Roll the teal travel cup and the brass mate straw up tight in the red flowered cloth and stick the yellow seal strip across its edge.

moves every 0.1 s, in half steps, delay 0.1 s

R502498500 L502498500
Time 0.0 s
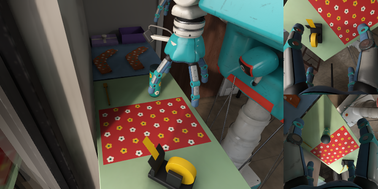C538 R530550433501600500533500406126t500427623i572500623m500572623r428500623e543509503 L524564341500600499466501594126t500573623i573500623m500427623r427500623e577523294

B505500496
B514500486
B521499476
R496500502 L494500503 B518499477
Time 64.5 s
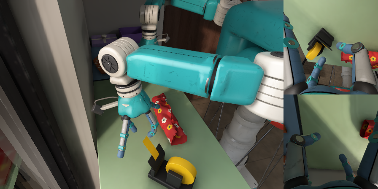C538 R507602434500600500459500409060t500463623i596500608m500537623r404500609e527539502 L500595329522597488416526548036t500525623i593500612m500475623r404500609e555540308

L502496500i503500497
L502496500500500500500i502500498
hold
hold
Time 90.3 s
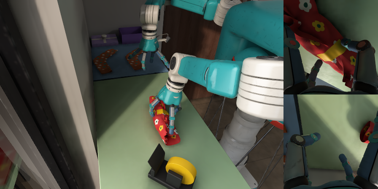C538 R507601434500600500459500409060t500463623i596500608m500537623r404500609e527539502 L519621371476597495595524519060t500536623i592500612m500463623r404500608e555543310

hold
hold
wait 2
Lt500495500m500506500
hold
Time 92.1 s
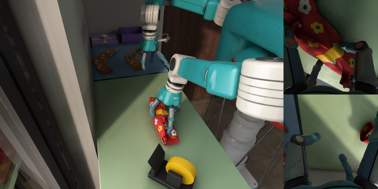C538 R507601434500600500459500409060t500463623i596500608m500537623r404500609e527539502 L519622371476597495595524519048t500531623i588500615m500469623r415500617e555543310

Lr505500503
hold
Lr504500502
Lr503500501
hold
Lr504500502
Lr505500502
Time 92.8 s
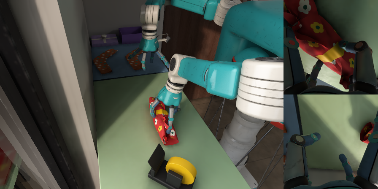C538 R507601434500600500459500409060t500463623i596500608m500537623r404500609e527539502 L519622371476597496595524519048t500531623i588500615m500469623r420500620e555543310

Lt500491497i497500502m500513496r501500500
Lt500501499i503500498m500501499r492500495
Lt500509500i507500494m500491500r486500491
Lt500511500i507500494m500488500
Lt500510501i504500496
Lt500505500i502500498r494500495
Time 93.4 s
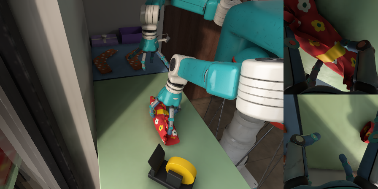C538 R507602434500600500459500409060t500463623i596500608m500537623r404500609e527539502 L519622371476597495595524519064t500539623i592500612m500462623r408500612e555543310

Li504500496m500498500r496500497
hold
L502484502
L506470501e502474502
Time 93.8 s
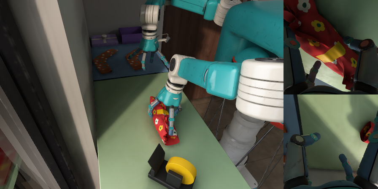C538 R507601434500600500459500409060t500463623i596500608m500537623r404500609e527539502 L519622371476597495595524519071t500542623i592500612m500458623r404500608e555543310

L508454501e504464500
L510444501e507464491
L512438497
L515440488500500498500
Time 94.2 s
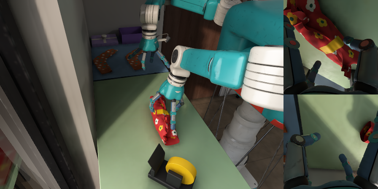C538 R507601434500600500459500409060t500463623i596500608m500537623r404500609e527539502 L521612372476597495595524519071t500542623i592500612m500458623r404500608e556535309

L519436470501500492500
L526434449504500485500
L532428430504500481500
L537426419506500479500
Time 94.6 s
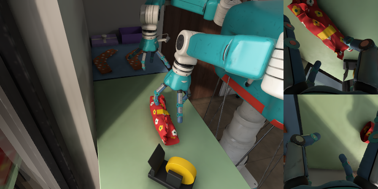C538 R507602434500600500459500409060t500463623i596500608m500537623r404500609e527539502 L526599364483599498597517520071t500542623i592500612m500458623r404500608e561528297

L535430421506500479500
L532438430504500481500
L524452447502500486500
L518466464501500490500
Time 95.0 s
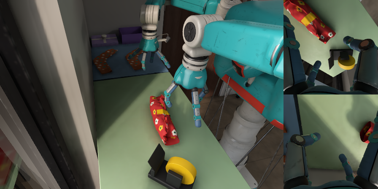C538 R507601434500600500459500409060t500463623i596500608m500537623r404500609e527539502 L532586349496600501598504520071t500542623i592500612m500458623r404500608e569524286

L510482481
L504492496500500498500
hold
hold
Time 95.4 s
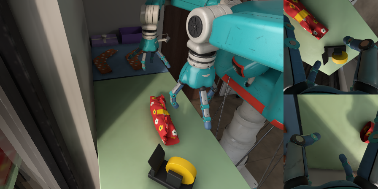C538 R507601434500600500459500409060t500463623i596500608m500537623r404500609e527539502 L535582344501600502598499520071t500542623i592500612m500458623r404500608e572523282

hold
L502498500
hold
hold
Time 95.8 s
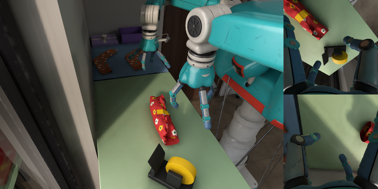C538 R507601434500600500459500409060t500463623i596500608m500537623r404500609e527539502 L535582344501600502598499520071t500542623i592500612m500458623r404500608e572523282

hold
hold
hold
hold
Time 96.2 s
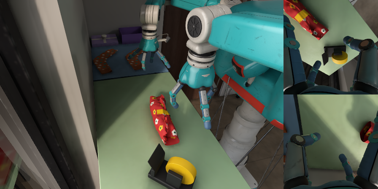C538 R507601434500600500459500409060t500463623i596500608m500537623r404500609e527539502 L534582344501600502598499520071t500542623i592500612m500458623r404500608e572523282

done
